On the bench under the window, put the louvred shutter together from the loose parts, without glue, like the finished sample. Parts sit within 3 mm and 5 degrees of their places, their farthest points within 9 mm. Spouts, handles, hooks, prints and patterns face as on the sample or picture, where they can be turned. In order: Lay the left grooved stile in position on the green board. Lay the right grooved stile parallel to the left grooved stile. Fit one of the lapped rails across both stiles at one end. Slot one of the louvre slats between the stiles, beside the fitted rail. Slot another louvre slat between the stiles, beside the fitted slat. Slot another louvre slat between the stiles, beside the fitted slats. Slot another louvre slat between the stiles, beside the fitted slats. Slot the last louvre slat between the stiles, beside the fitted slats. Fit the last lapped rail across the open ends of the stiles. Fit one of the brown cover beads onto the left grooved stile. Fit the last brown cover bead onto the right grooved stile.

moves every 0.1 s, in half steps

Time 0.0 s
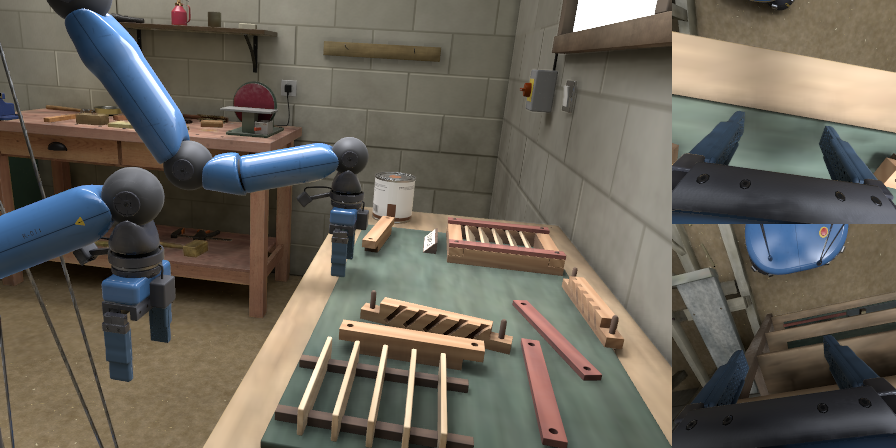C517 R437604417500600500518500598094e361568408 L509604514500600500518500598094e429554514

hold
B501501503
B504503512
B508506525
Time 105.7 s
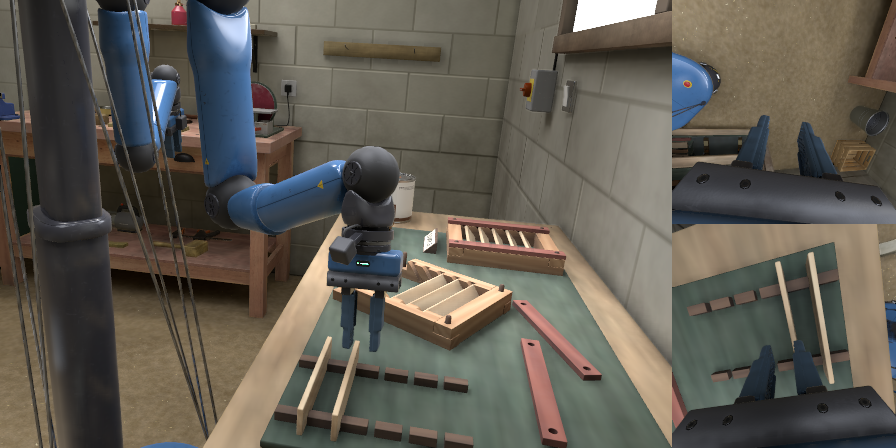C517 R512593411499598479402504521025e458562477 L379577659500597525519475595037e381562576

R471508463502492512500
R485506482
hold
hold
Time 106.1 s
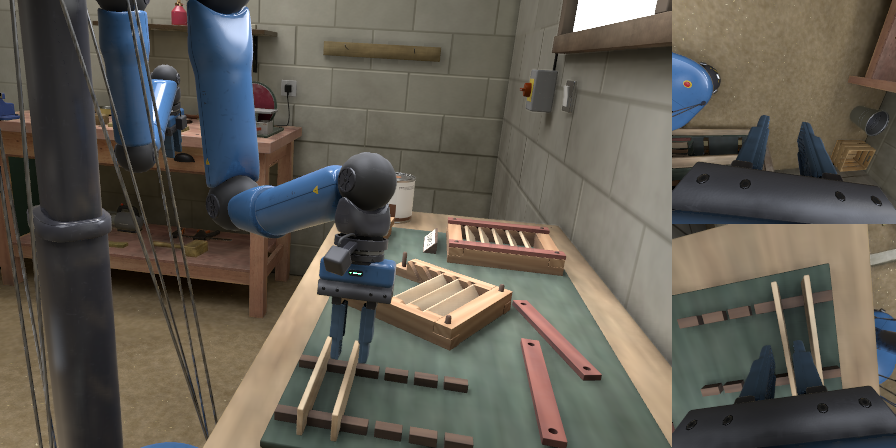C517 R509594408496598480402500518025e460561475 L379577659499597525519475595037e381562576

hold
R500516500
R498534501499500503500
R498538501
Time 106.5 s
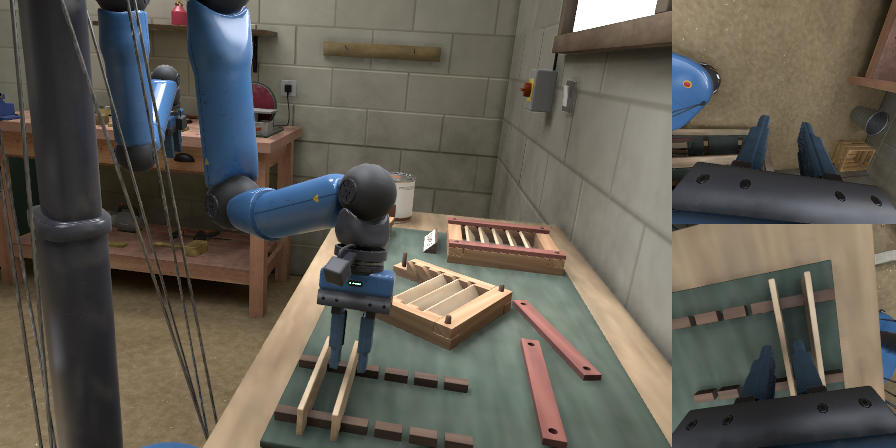C517 R509599408495598479402499519025e459562476 L379577659499597525519475595037e381562576

R498534501500500500474
R500524500
R500514500
R500506500
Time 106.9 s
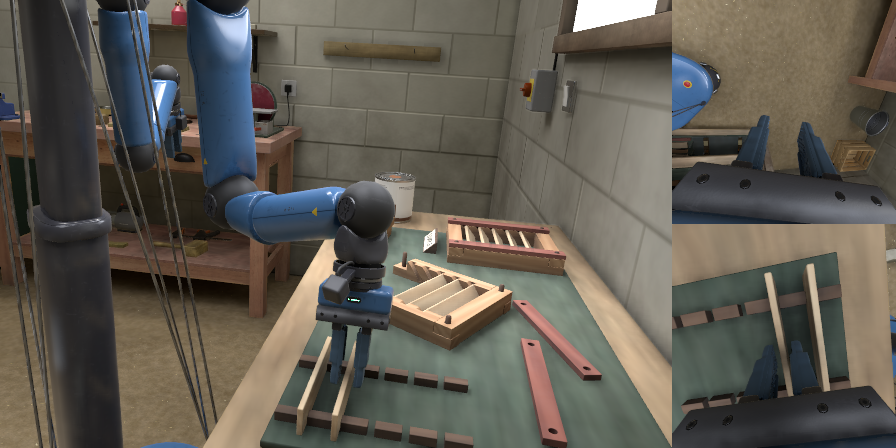C517 R509604408495598479402499519013e458562477 L379577659499597525519475595037e381562576

hold
hold
hold
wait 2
R500480500
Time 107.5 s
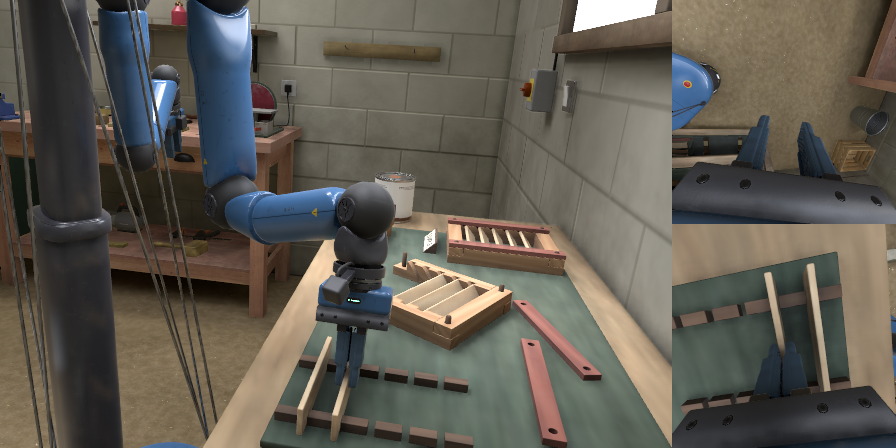C517 R509603408495598479402499519006e458562477 L379577659499597525519475595037e381562576

R501460502
R509446514499502498500
R517444530500506494500
R531458553498510488500
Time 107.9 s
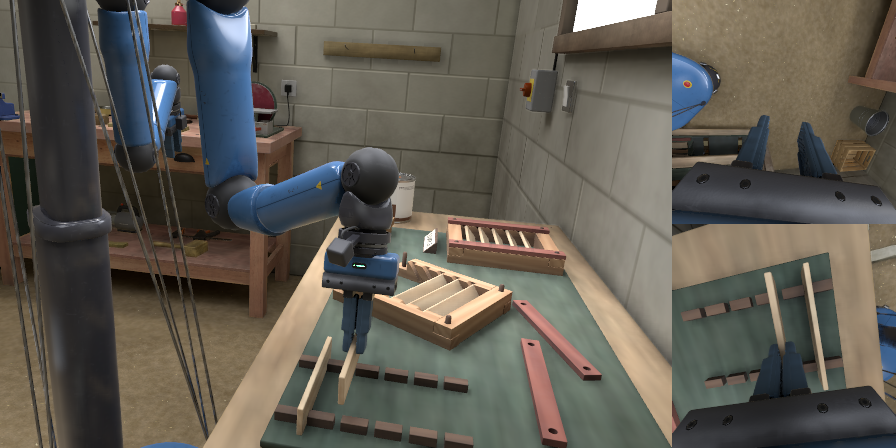C517 R512592412498598479402503522006e459562477 L379577659499597525519475595037e381562576

R542478574496514482500
R547494588495516479500
R546500592494518477500
R542502593493518479500
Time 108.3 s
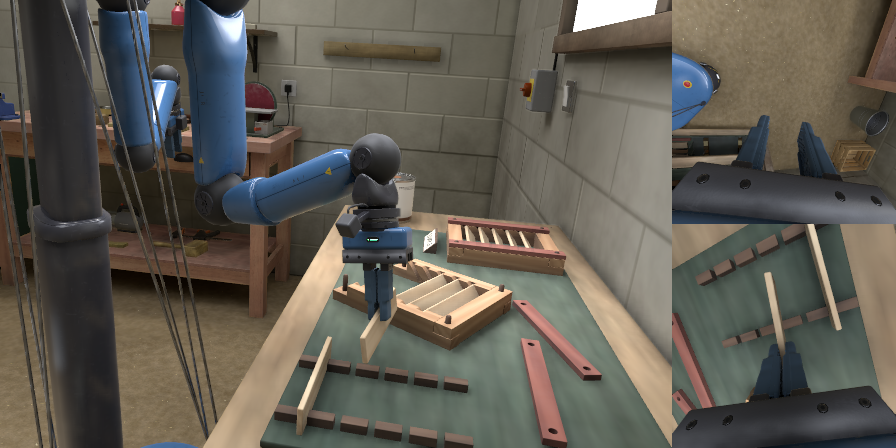C517 R522590432510596473408519533006e452562484 L379577660499597525519475595037e381562576

R536502593493518479500
R532502595492516477500
R528502596490516478500
R525502597491518480500
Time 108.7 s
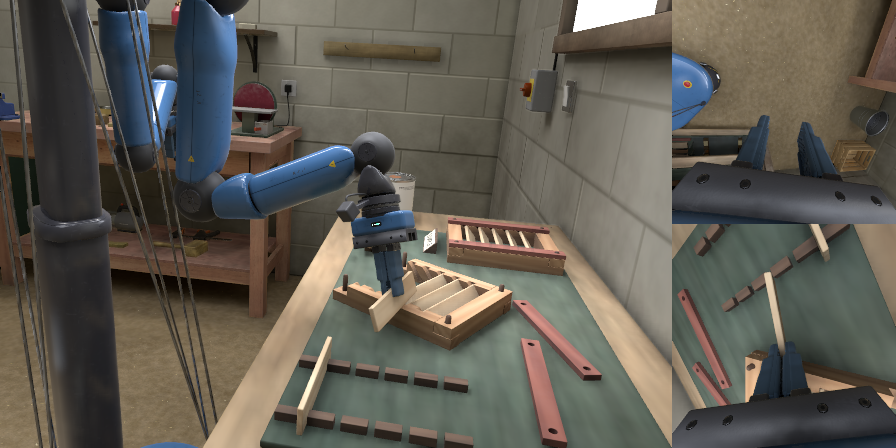C517 R529591453521591464417536543006e442562486 L379577659499597525519475595037e381562576

R521500599491518480500
R516500598490516482500
R511502600490516482500
R506502599490516482500
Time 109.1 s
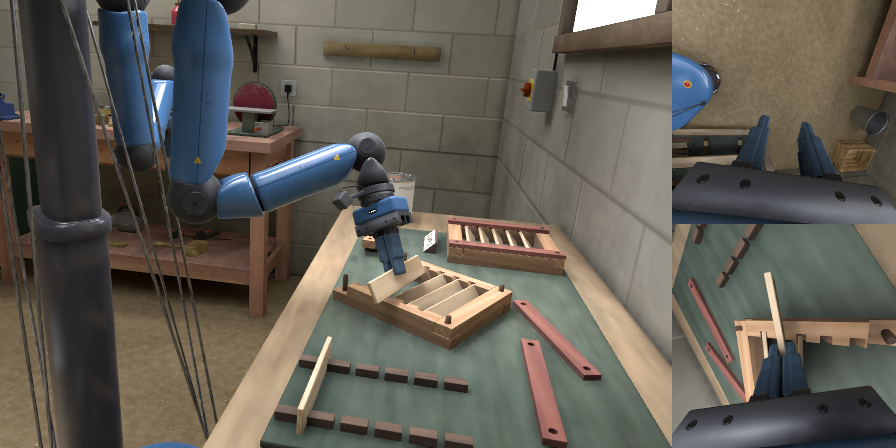C517 R532591475528584453430551549006e441562482 L379577659499597525519475595037e381562576

R504502598488516483500
R504504592489514485500
R502508582489514487500
R504518556492510490500
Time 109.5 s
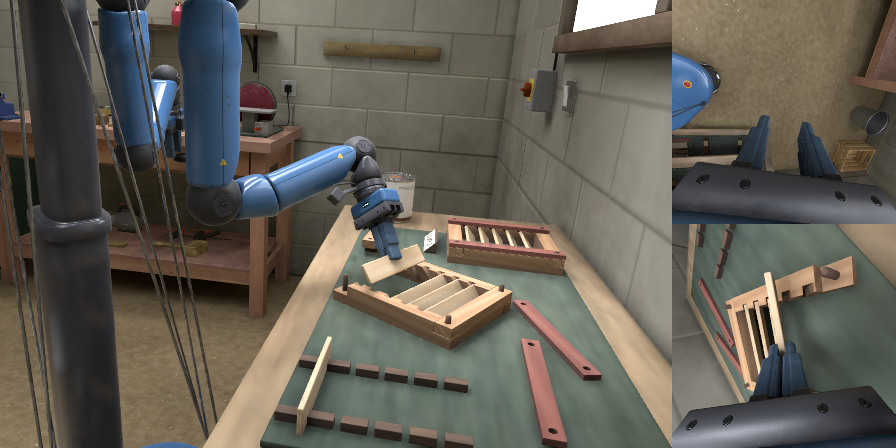C517 R533592494532576443442563551006e449562482 L379577660499597525519475595037e381562576

R506524530496506495500
R504516511
hold
hold
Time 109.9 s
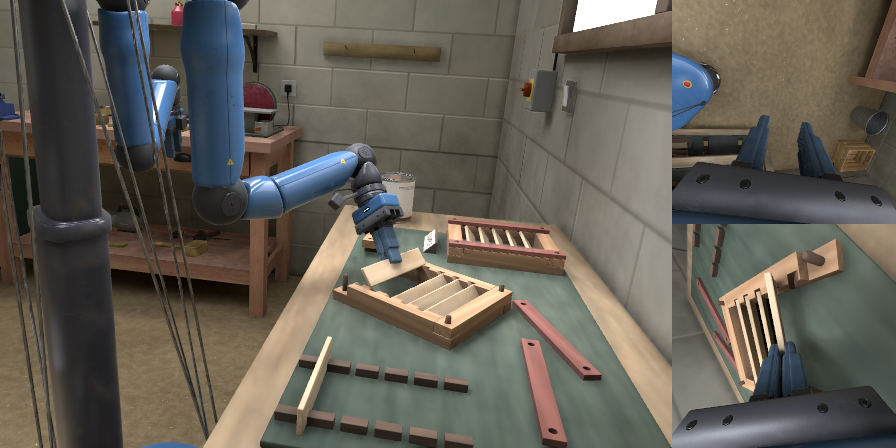C517 R533595497532575442443564552006e451562484 L379577659499597525519475595037e381562576

hold
hold
hold
R503498501
R504500501500498500500
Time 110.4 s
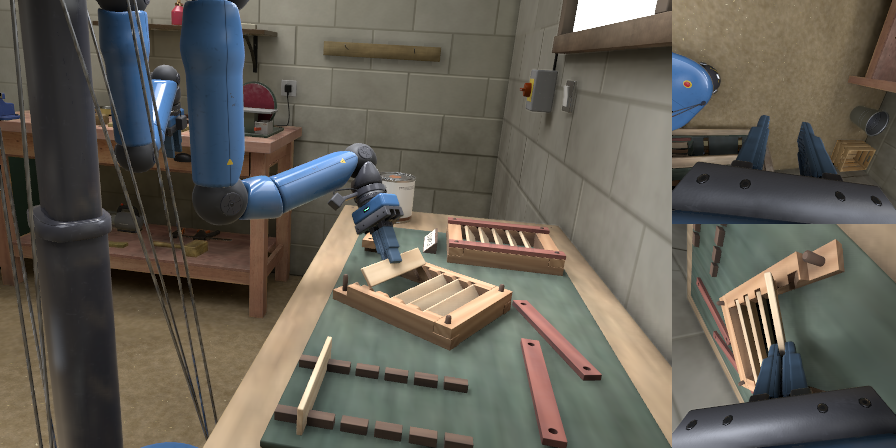C517 R533595497532575442443564552006e451562484 L379577660499597525519475595037e381562576

R505506496
R508512491
R509516490
R511518490
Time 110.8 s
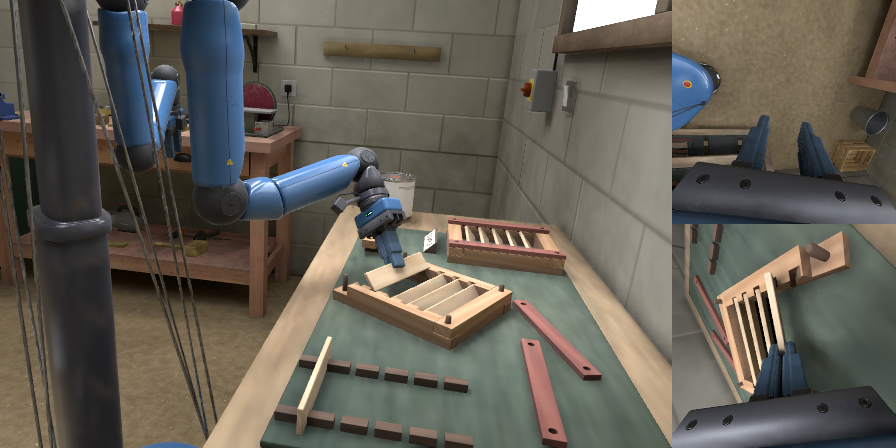C517 R535597495532575442443564551006e451562484 L379577659499597525519475595037e381562576

R511518490
R511518490
R511518490
R509516490
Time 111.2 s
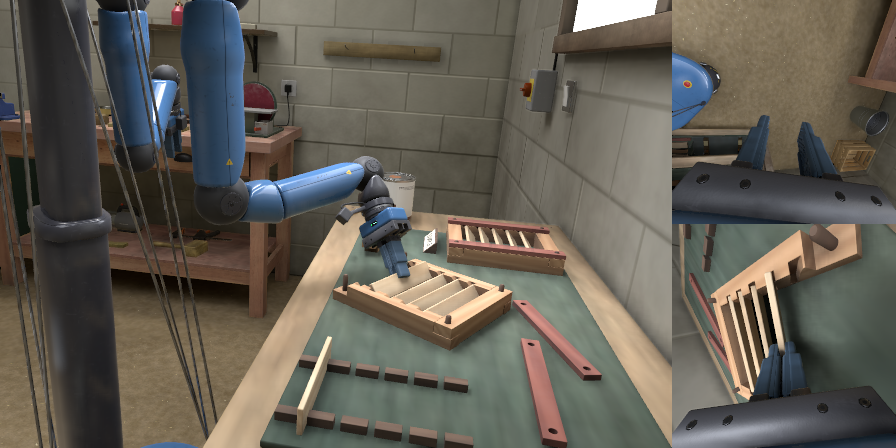C517 R538601493532575442443564551006e452562484 L379577659499597525519475595037e381562576

R509516490
R509514490
R504508494
hold
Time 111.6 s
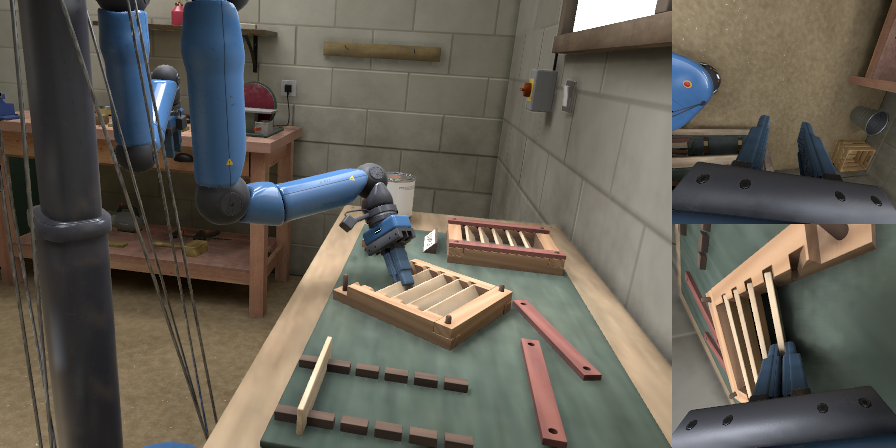C517 R540604491532575442443564551006e452562485 L379577659499597525519475595037e381562576

hold
R500502500500500500510
R500502500500500500507
hold
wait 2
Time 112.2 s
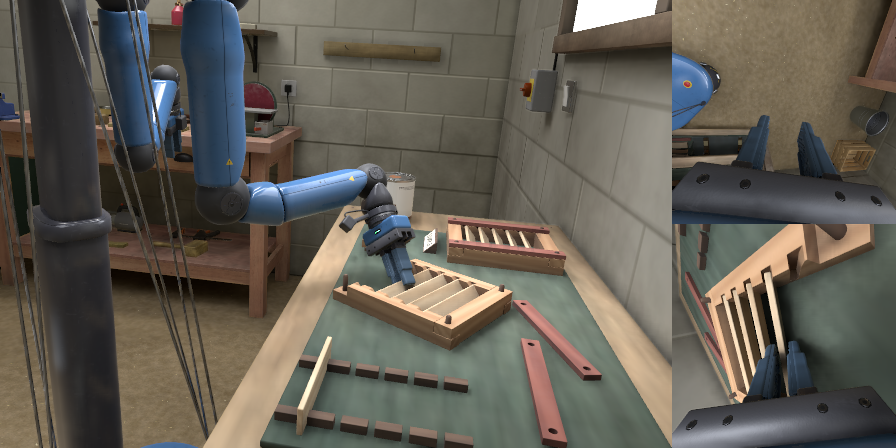C517 R539604491532575442443564551014e452562485 L379577659499597525519475595037e381562576

hold
hold
hold
R489478510
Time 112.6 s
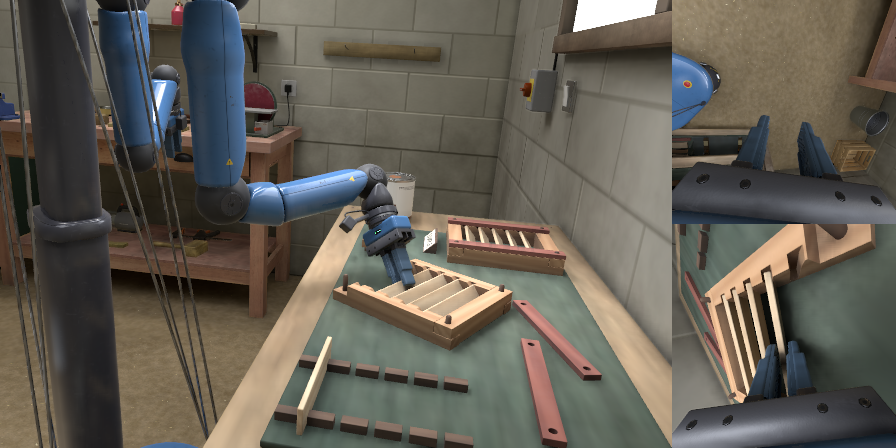C517 R539604492532575442443564551013e452562485 L379577659499597525519475595037e381562576

R480458515
R485446499503498503500
R497442472504496505512
R505460439508490510500
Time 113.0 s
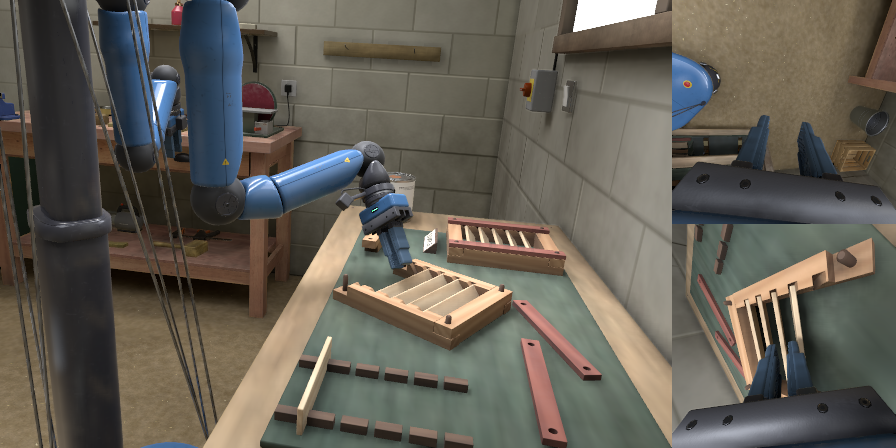C517 R537592489532577445440561551013e450562484 L379577660499597525519475595037e381562576

R508484413511486513500
R506498401511486515500
R502502400511484515500
R496502400510484516500
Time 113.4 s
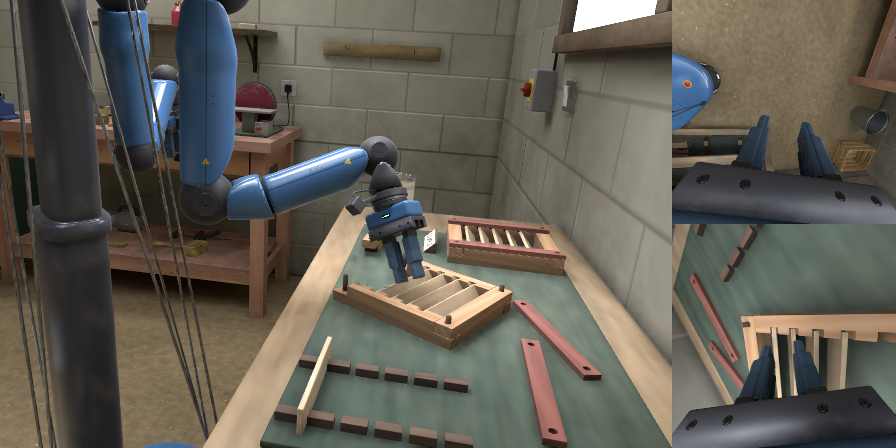C517 R538591467528586456427548549025e445562483 L379577659499597525519475595037e381562576

R487502399510484518500
R477504400511482520500
R469504403511482520500
R461502403509482520500
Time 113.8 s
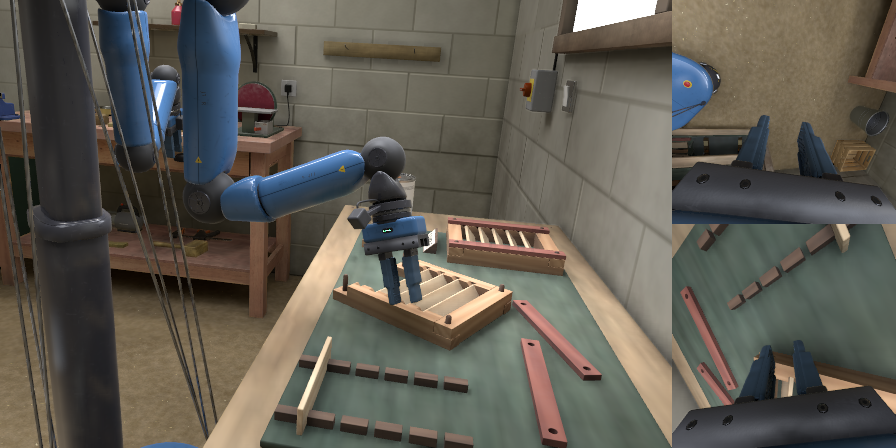C517 R532592445520592467415533541025e447562485 L379577660500597525519475595037e381562576

R451502407507482521500
R443502414507484521500
R436504416507484521500
R427504421507484521500
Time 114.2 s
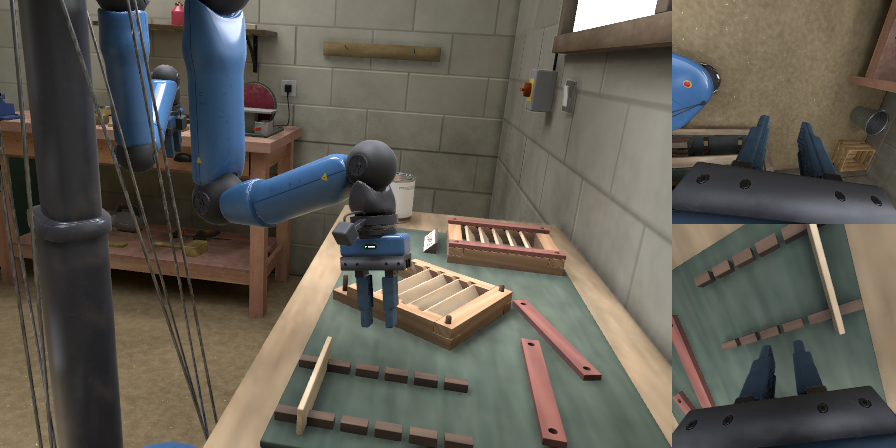C517 R519593426509596475406517531025e451562484 L379577659499597525519475595037e381562576

R422502427505484521500
R421502434505484520500
R428504442504486518500
R443508456503490514500
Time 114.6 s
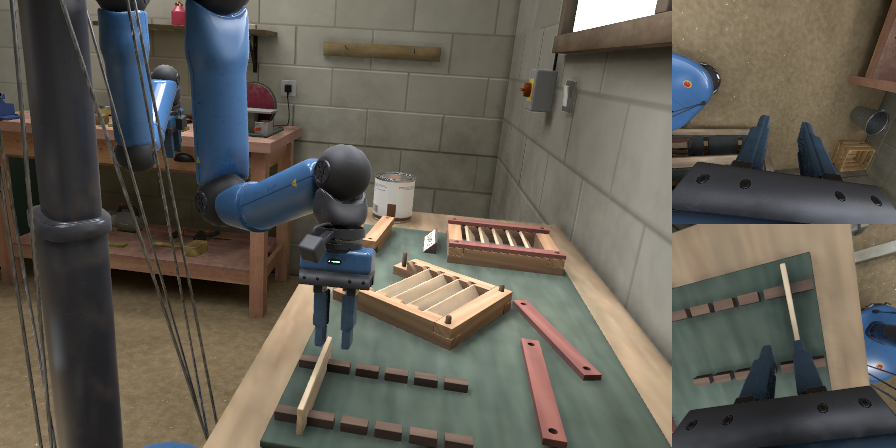C517 R502593412499598479402503520025e453562482 L379577659500597525519475595037e381562576

R463510470501494510500
R483506487500498506500
hold
R500500500
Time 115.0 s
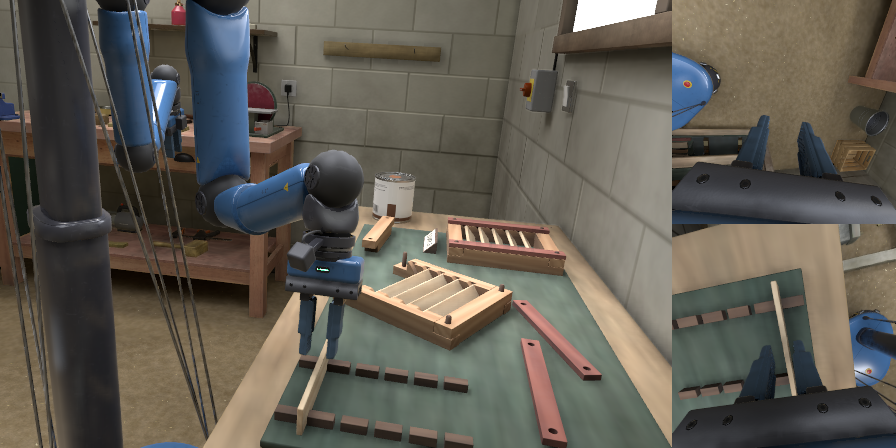C517 R499594410496598480402500518025e454562481 L379577659499597525519475595037e381562576

hold
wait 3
R499500498
hold
hold
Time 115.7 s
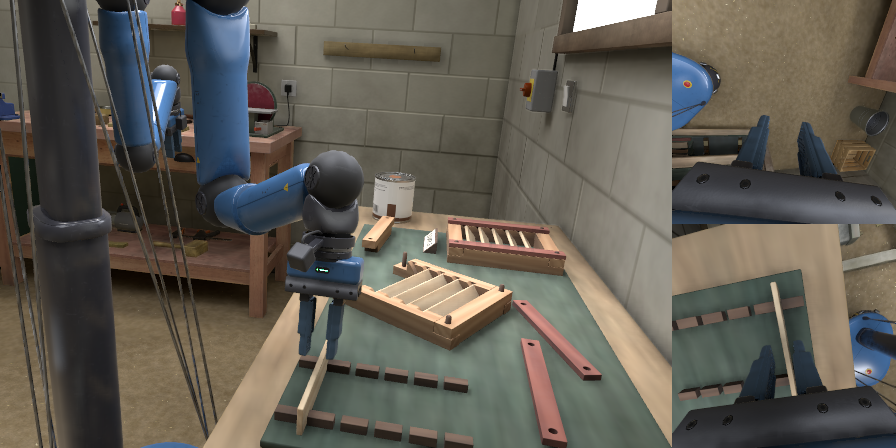C517 R499595409496598480402500519025e454562481 L379577659499597525519475595037e381562576

hold
R500516500
R500532500501498502500
R501536502
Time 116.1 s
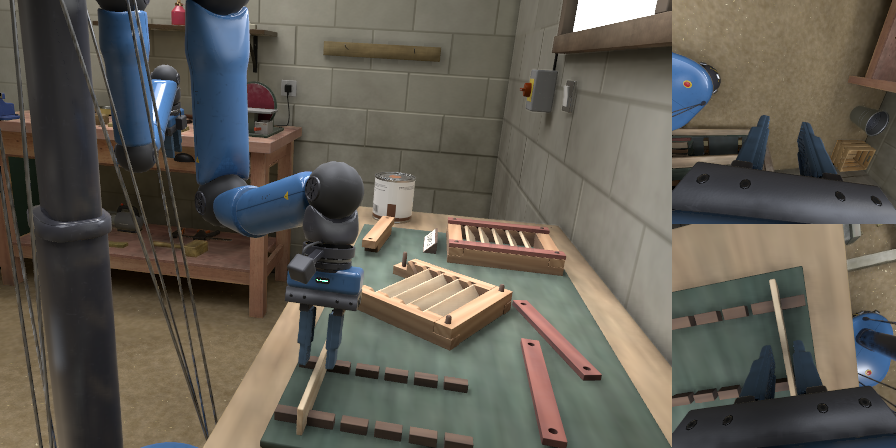C517 R499599409495598480402499518025e453562481 L379577659499597525519475595037e381562576

R499532503498500501474
R498524501
R500516500500500500500
hold
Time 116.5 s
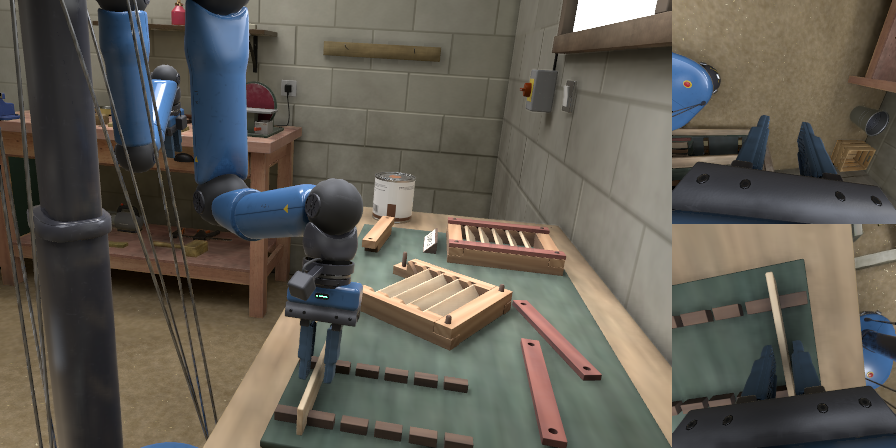C517 R499604410495598480402499518016e452562483 L379577660499597525519475595037e381562576

hold
hold
hold
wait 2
R500480500
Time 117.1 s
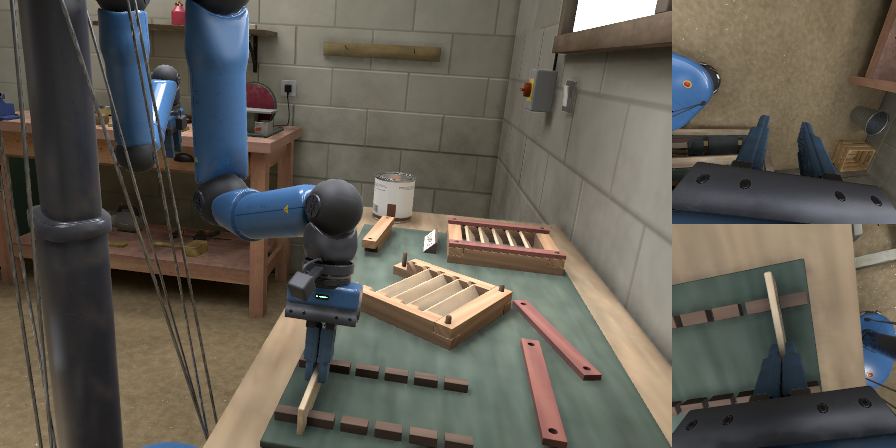C517 R499603410495598480402499518006e452562482 L379577659499597525519475595037e381562576

R501460502
R510448511499502498500
R523446524498506494500
R542460543498510488500
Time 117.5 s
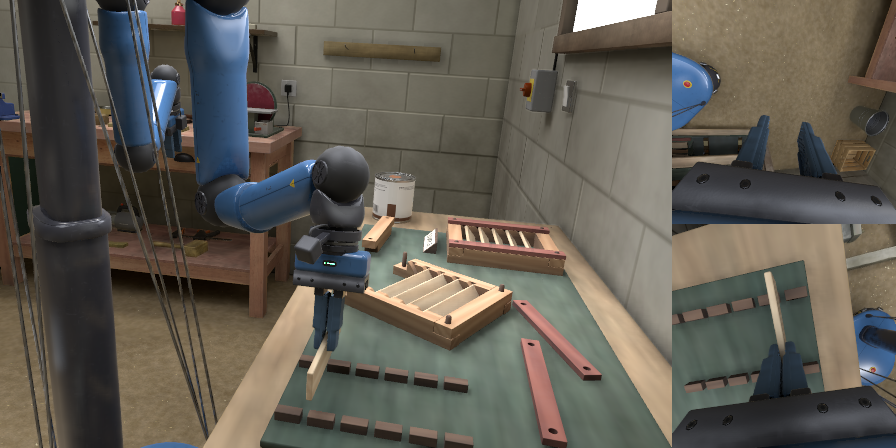C517 R503592413498598478402503521006e453562482 L379577659499597525519475595037e381562576

R558478560497512484500
R564490571496514482500
R566498577495514480500
R561502581495516480500
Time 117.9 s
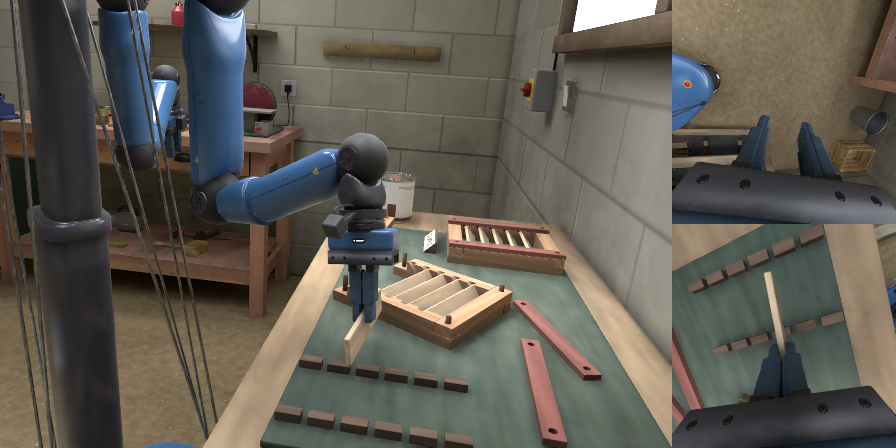C517 R517590430508596474406516531006e450562485 L379577660499597525519475595037e381562576

R555502583495516479500
R547502590493516479500
R540500592493516479500
R534500594493516479500
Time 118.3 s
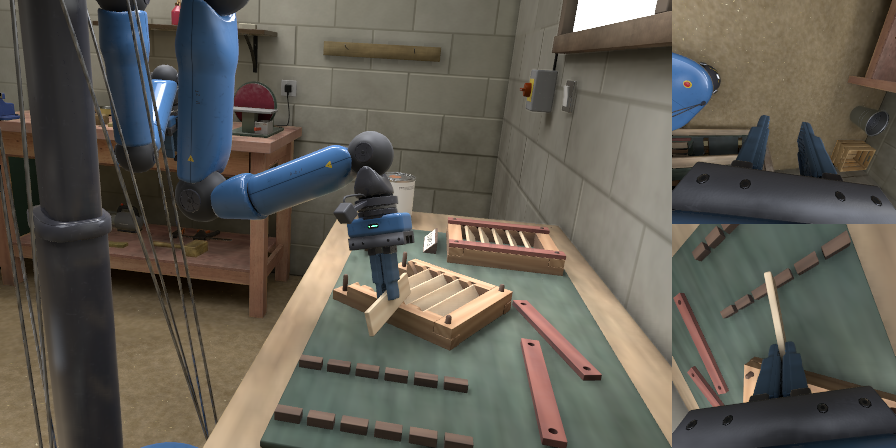C517 R527590449519592467415532541006e443562486 L379577659499597525519475595037e381562576

R526502595492516482500
R518502595490514482500
R510502598490514482500
R504500598492514484500
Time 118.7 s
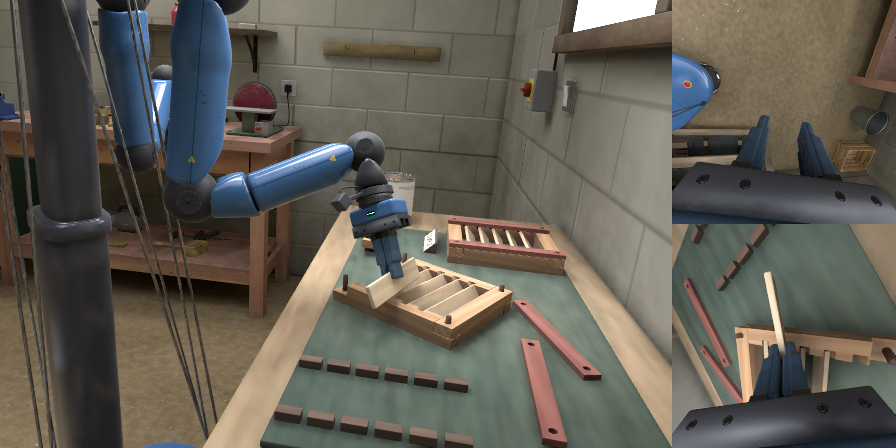C517 R530590471527586457425547547006e439561482 L379577659499597525519475595037e381562576

R497500596492514484500
R492500596490514484500
R488502597489514487500
R487506591490514489500
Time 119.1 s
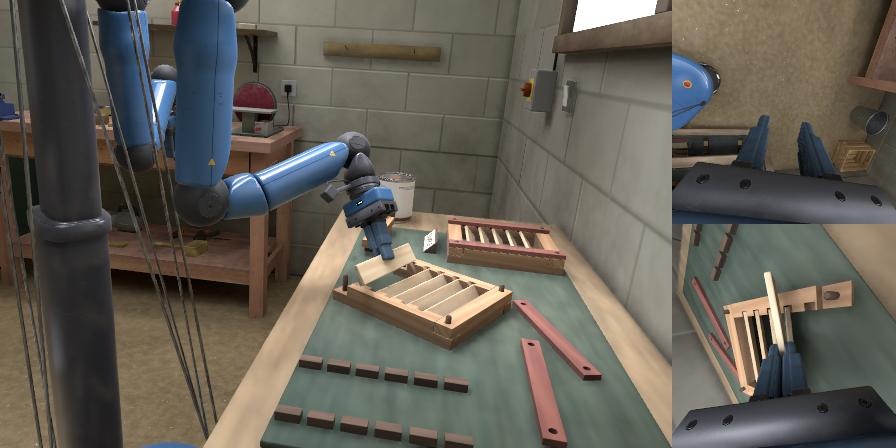C517 R528590492531579447437559550006e444562480 L379577659499597525519475595037e381562576

R488510578492512490500
R493518553495508491500
R499522528496506495500
R502514512
